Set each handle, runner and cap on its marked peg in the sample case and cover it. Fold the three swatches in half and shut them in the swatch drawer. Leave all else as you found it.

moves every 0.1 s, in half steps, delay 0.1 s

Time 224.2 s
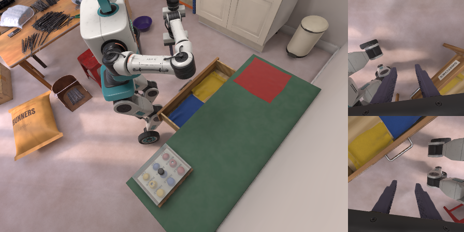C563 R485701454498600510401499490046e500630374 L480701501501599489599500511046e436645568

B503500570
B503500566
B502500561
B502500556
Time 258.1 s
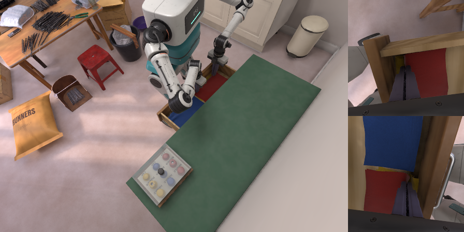C563 R514757424506600507428500570002e489668350 L545756457492599493572501430002e590676523

R506498494 L506500494
hold
hold
L500498500
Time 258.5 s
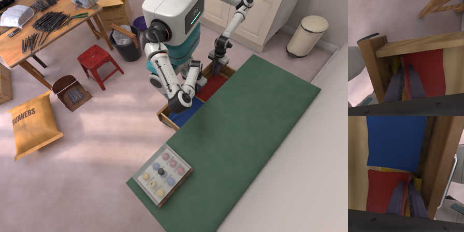C563 R515756423506600507428499570015e489667350 L546756456492599493572501430015e590675523

hold
L500500500
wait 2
R502500499500500500516 L502500499500500500516
R504498498 L504498498
R503498496 L503498496
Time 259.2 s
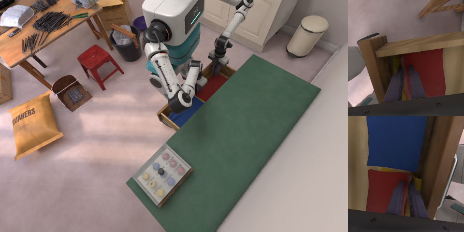C563 R515756423506600507428499570015e489667350 L546756456492599493572501430015e591675523

R503498496 L503498496
hold
hold
hold
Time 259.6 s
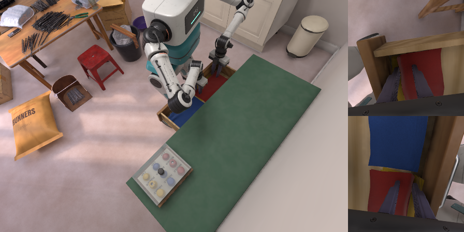C563 R515756422506600507428500570031e489667349 L547756455492599493572501430031e591675523

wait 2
R500494500 L500494500
R500488500 L500488500
R500482500 L501482502
R500478500 L501476502
R500472500 L500472500
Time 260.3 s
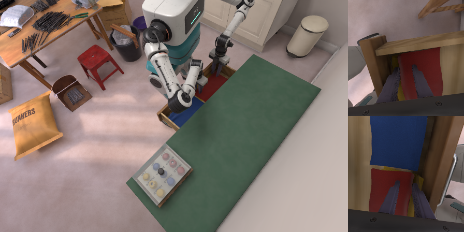C563 R515753423506600507428500570031e489666349 L547753455492599493572501430031e591674523

R500470500 L500472500
R500474500 L500474500
R498478501 L498478501
R500484500 L500484500
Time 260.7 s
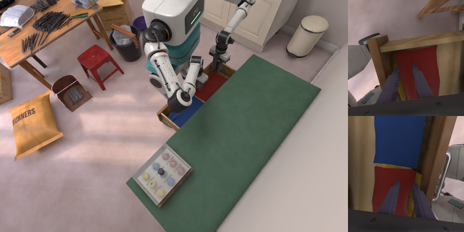C563 R515747423506600507429500570031e489662348 L547746455492599493572501430031e593671523

R500488500 L500488500
L500494500
hold
hold
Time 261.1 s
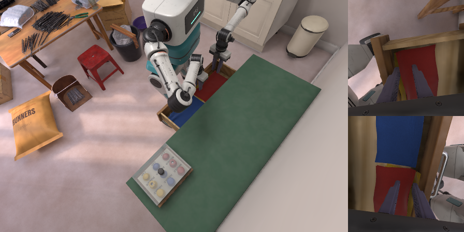C563 R515744423506600507429499570031e489661348 L547744455492599493572501430031e593670523

R500492500 L500484500
R500482500 L500464500
R502472499e503480494 L504444500
R504464498e506472494 L513428499
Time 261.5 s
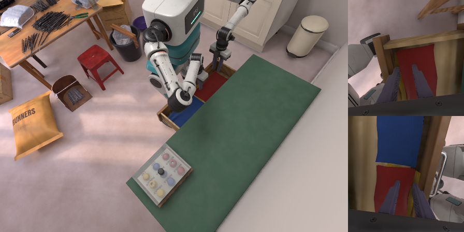C563 R515743423506600507428500570031e489660347 L547740455492599493572501430031e594669522

R509458495 L530420501497500499500
R514456492497500499500 L548420503495500496500
R518462488492500498500 L564428504494500494500
R523468483486502496500 L574438502494500494500e505450543
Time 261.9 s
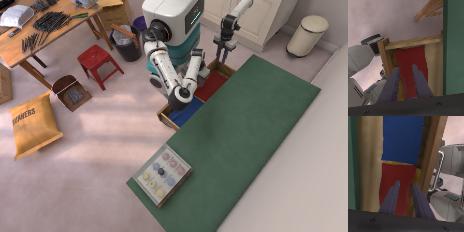C563 R517734421507600506429500570031e490654346 L553723455493599491572498430031e596659526

R526474481484502495500 L580442504494500494500
R528478480484500495500 L580442504493500492500
R526482481486500496500 L570450503496500493500
R521486484487500498500 L557460500497500495500
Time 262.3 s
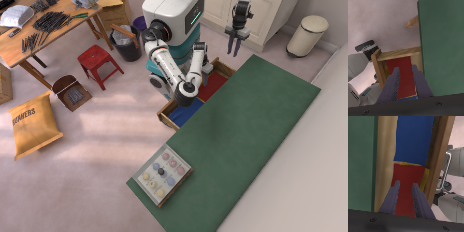C563 R523727417511599494429512570031e498649349 L573708456499599485571490430031e597648538

R517490489490500499500 L542470502497500495500
R512492493495500498500 L529480502
L516490500499500498500
hold
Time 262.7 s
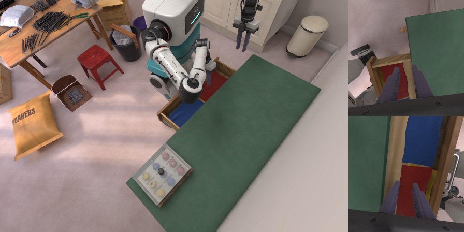C563 R526725415512599488429516569031e500647350 L581702457501599483571487431031e596646540

R500500500 L500500500
hold
hold
hold
B496500500
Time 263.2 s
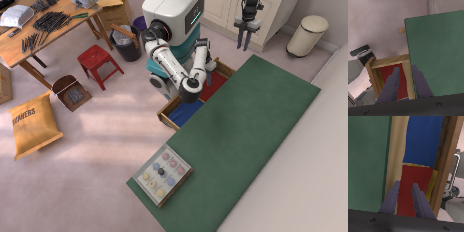C563 R527725415512599488429517569031e500647350 L581702457502599483571487431031e596646540

B485500500
B469500501
B456500501
B448500501
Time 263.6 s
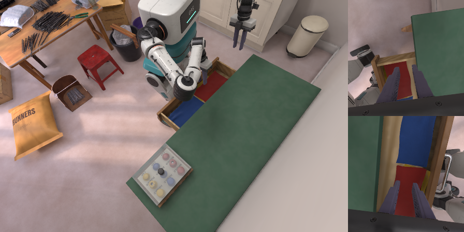C563 R516725421512599488429516569031e490647356 L571702463502599483571487431031e586646547

B446500501
B449500501
B458500501
B471500500
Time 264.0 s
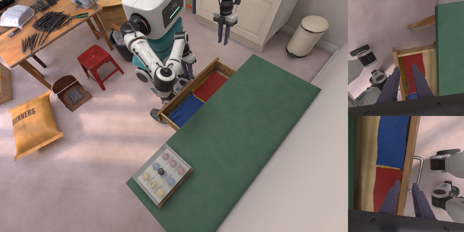C563 R497724432512599488429517568031e471647368 L551702475502599483571487431031e566646558

B488500500
hold
hold
hold
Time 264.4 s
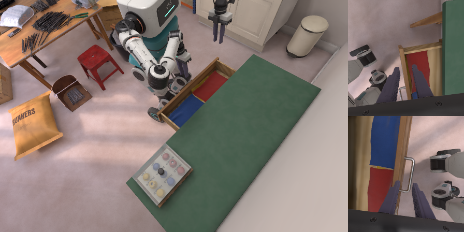C563 R495725433512599488429517568031e469647369 L549702476502599483571487431031e563646560

hold
hold
hold
R498510501499500498496
R496520502496500497500
